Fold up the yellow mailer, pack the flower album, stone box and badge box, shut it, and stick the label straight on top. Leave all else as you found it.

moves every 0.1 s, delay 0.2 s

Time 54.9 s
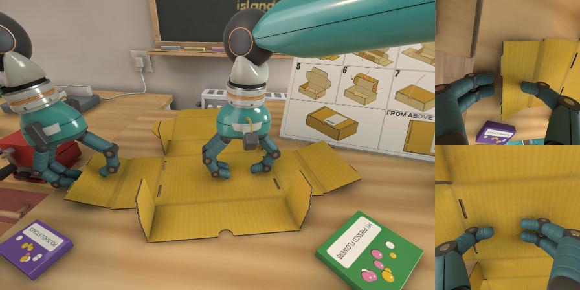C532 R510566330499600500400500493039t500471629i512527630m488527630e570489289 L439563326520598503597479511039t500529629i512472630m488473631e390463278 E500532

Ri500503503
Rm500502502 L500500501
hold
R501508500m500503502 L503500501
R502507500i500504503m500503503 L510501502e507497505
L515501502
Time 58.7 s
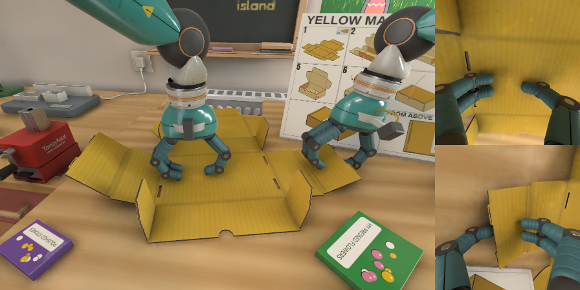C532 R553564333479598497402479493041t500471629i512528631m488529631e606487274 L486565331500600501599500511040t500529629i512472630m488472630e435466294 E500532

R490488500
R493482501 Lt500500501
R492477500 Li500500502m500500502
R488473500
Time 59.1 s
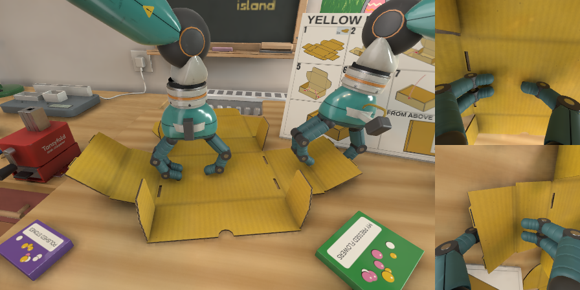C532 R548561333479598498402479493041t500471629i512528631m488529631e604486276 L486565331500600501599500512040t500529629i512472630m488472630e436466294 E500532

R483470500e496484506
R478470499e493484509
R473473499e490487510 Lt500501501i500500502m500500502
R470479498
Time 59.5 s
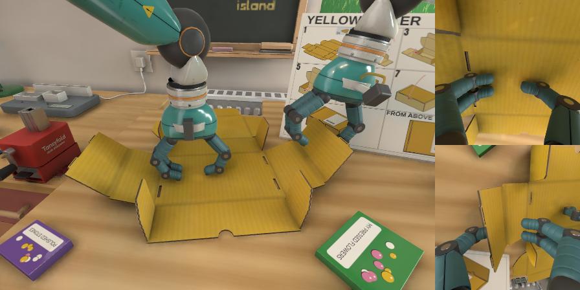C532 R542549332479598498402479493041t500470630i512528631m488529631e603481278 L486565331500600501599500512040t500529629i512472630m488472630e435467294 E500532

R469482498
R475483499
R485482500 Li500500502m500500502
R494481501t500502500 Lt500501501
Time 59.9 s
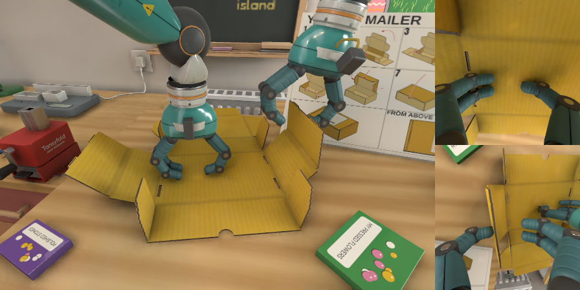C532 R529539331479598498402479493041t500470630i512528631m488529631e598477282 L486564331500600501599500512040t500529629i512472630m488472630e435466294 E500532

R500479501
R503487494506501499500t500501500i500495500m500495500 L499497501t500498500i500502501m500502501
R503502482517502497500t500499500 L498480502t500493498i500505499m500505499e496483499
R504513473524503495500t500500499i500499500m500499500 L497465505t500488495i500510496m500510496
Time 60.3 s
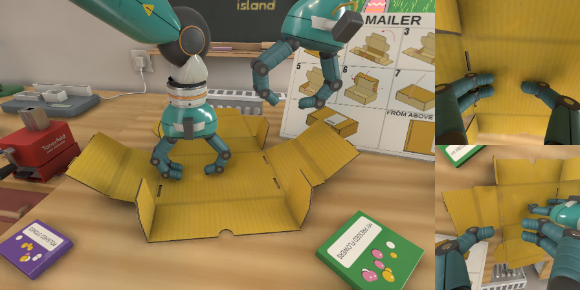C532 R527530331479598499402479493040t500472630i512528631m488529631e596473284 L486564331500600501599500511040t500529630i512472631m488472631e435466294 E500532

R503517467528503494500t500507497i500497498m500496498 L491459512499500500500t500483492i500515493m500515493
R502523464529502494500t500504500i500499500m500498500 L485466518496500500500t500501502i500500501m500500501
R499527466528502495500t500504499i500495499m500495499 L480474526495500500500t500503503i500500502m500500502
R498532467527502496500t500498502i500500501m500500501 L476483530495500500500t500509505i500493504m500493504
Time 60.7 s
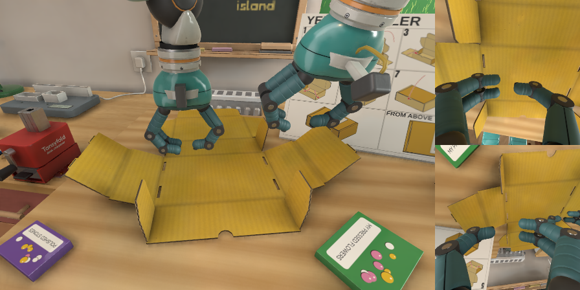C532 R529537320489593535401491492032t500474628i512524630m488524630e606473277 L483551334500600500599500511015t500515624i512484626m488484626e432458294 E500532

R498523476519502498500t500502500i500498500m500498500 L471493532495500499500
R498508491509501500500t500500501i500501501m500501501 L468501533495500499500
R499501500m500501500 L475504524
R500501501 L490504510
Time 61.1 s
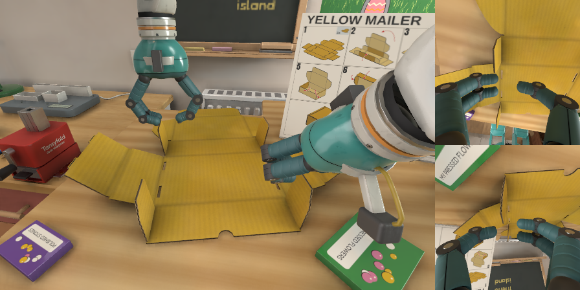C532 R529547309495577563400499493029t500476629i512522630m488522630e606488274 L471544347501600492599500511028t500524629i512478630m488478630e431460294 E500532

Ri500501500 L499501502
hold
L500501500
hold
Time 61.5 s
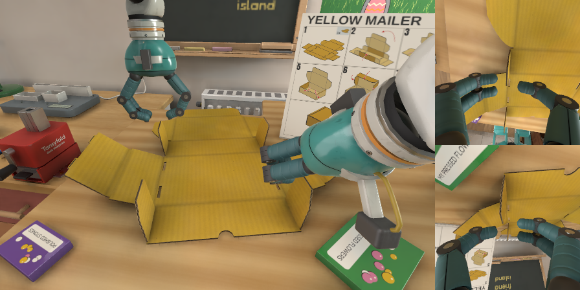C532 R528547309495577564400499493030t500476630i512523631m488523631e605489274 L467545351501600491599500511030t500524630i512477631m488477630e433465294 E500532

hold
L500501499
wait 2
R503506500t500501500i500499500m500499500 L500508499t500499500i500501500m500501500
R505512499t500503500i500497500m500497500 L501514498t500497500i500503500m500503500
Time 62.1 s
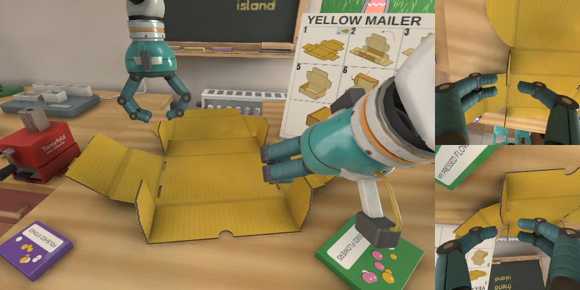C532 R528547309495577564400499493030t500476630i512523631m488523631e605489274 L467545351501600491599500511030t500524630i512477631m488477630e433465294 E500532

R504515499t500504499i500497499m500497499 L501517498t500495499i500502499m500502499
R501515500t500503500i500497500m500497500 L500515500t500497500i500503500m500503500
R499513500t500503500i500496500m500496500 L500514500t500498499i500502499m500502499
R498511500t500500499i500499500m500499500e497504501 L501511500t500494497i500506498m500506498
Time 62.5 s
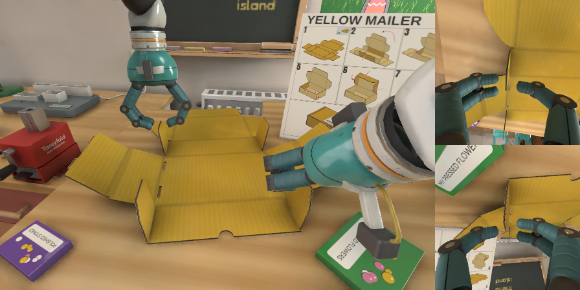C532 R530551309495577564400499493026t500478629i512521630m488521630e606491272 L467550350501600491599500511026t500522629i512479630m488479630e434467294 E500532

R498507499t500506497i500494498m500494498 L501507500t500497500i500504500m500504500
R498504500t500503500i500495500m500495500 L501504501t500498501i500504501m500504501
R498502500 Lt500499502i500503502m500503502
Rt500502502i500496501m500496501 L502501500t500498501i500504501m500504501
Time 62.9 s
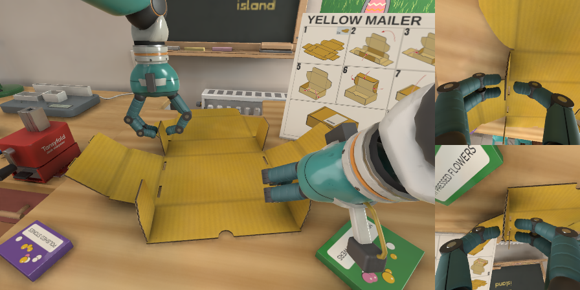C532 R529555309495577564400499493020t500481628i512518630m488518630e605493272 L467555350501600491599500511016t500517628i512483629m488483629e435471294 E500532

R499500499t500503501i500496501m500496501 Lt500497500i500505500m500505500
Rt500503500i500495500m500495500 L501500500t500496500i500505500m500505500
R499500500t500504500i500495500m500495500 Lt500496500i500505500m500505500
Rt500504500i500495500m500495500 Lt500496500i500505500m500505500
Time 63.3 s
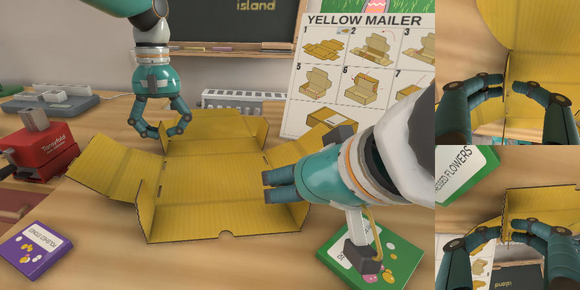C532 R529556309495577564400500493011t500485630i512512631m488512631e605493272 L468555350501600491599500511011t500515630i512487631m488487631e436471294 E500532

Rt500504500i500495500m500495500 Lt500496500i500505500m500505500
Rt500504500i500496500m500496500 Lt500496500i500505500m500505500
Rt500503497i500497498m500497498 Lt500498498i500503498m500503498
Rt500510493i500492495m500493495 Lt500491493i500508494m500507494
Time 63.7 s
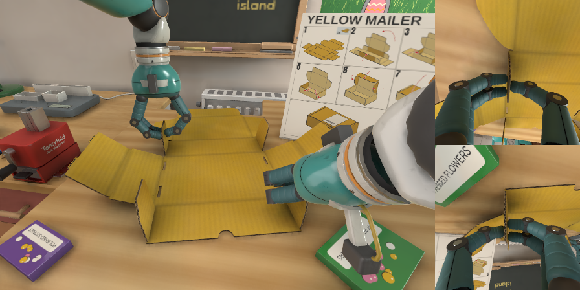C532 R528556309495577564400499493001t500489630i512507631m488507631e604493272 L468555350501600491599500511001t500511630i512493631m488493631e436471294 E500532

R500501500498500499500t500515488i500487491m500488491 L500500500501499500500t500485488i500512491m500512491
R500500503492499499500t500515488i500487491m500488491 L500500498508499501500t500484488i500513491m500512491
R500500506485499498500t500516489i500486491m500486492 L500500495515500502500t500484489i500513492m500513492
R500499508480500498500 L500499492519500502500
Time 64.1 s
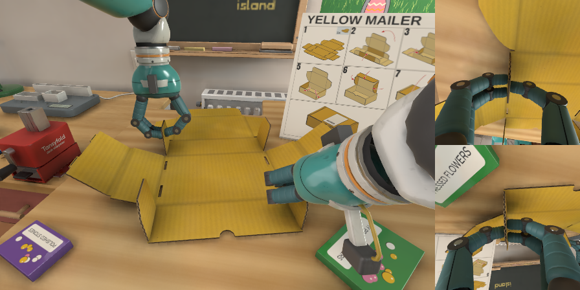C532 R528556309495578563400500493000t500490628i512505630m488505630e604493272 L468555350501600491599500512000t500509628i512494630m488494630e436471294 E500532

R500500510477501497500 L500499490521500502500
R500501513475501497500 L501500488522500502500e492467497
R500502514474500497500 L502501486522500502500i500514490
R500504515473500497500 L502503486521501502500
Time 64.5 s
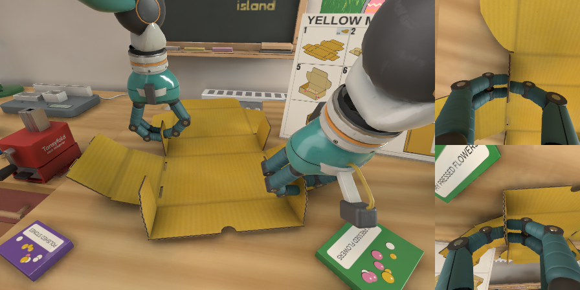C532 R528555311497591541400500492000t500490628i512505630m488506629e602486277 L468555349497598518599501512000t500509629i512494631m488494629e426459293 E500532

R499506516472501497500 L502505486522501502500
R499508515474501497500 L502507486523501502500
R499510514479501498500 L502508487522500502500
R500512513487501499500 L503510488522500502500
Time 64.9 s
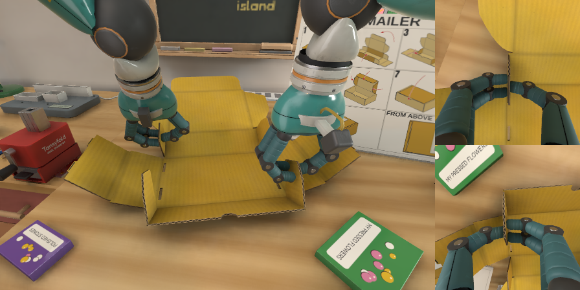C532 R528555316500600502400500492000t500490628i512505630m488506630e594481283 L468554345494587549599500512000t500509629i512494631m488494629e426451292 E500532

R500513512 L503511489520501502500
R500515512 L502512489512501502500e509523503
R500516511 L502513490e508514502
R500516509 L502514492500500501500e506511501
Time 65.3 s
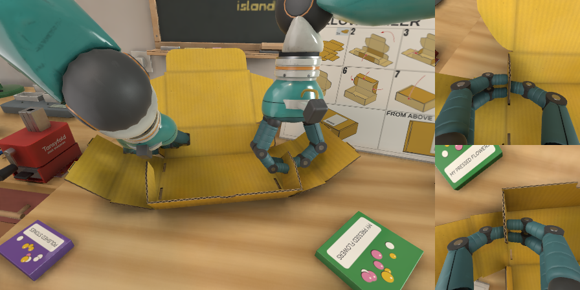C532 R527556321500598482400499492000t500490628i512505629m488506631e585483287 L469555341492566575599499512000t500509629i512494630m488494629e426460293 E500532

R500516507m500485489 L501516492
R501514505 L501517493
R501511502 L501516495i500514493m500514490
R501509501 L501513497
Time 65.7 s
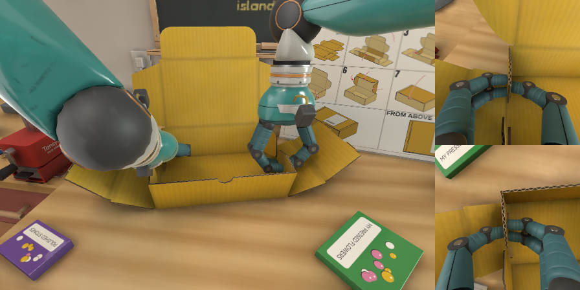C532 R527560325500598482400499493000t500491628i512506629m488506632e581485288 L469558337491563577599499512000t500509628i512494629m488494630e428464294 E500532

L500509500498501501500
Rt500515490i500487493m500485487 L500503503493501500500
L499496506487500500500
L499491510480500500500
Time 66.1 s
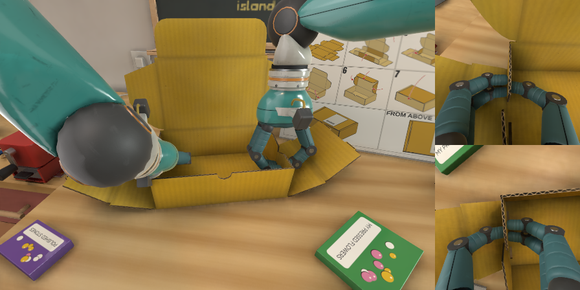C532 R526561326501598482400499493000t500491628i512506629m488506632e580486288 L469560336492563577599499512000t500509628i512494629m488494631e428466294 E500532

L499489513474500499500t500487491i500512494m500512492
L500489515472499498500t500494496i500505497m500505497e491479496
L501491516473499497500t500501500i500500499m500499500e487499497
L500496514474500497500t500502500i500498499m500498500e490514499
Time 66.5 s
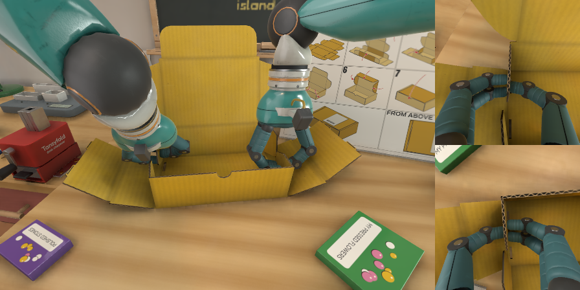C532 R526561326501598482400499493000t500491628i512506629m488505631e580486288 L469557338493582557599500512000t500509628i512494630m488494631e426454293 E500532

L500501513474501497500t500503500i500497499m500497500
Rt500515491i500487494m500484486 L500505511476501497500t500504500i500496499m500496500
R501506499 L500507509478501498500t500506501i500494500m500492500
L499506506484501498500t500504501i500495501
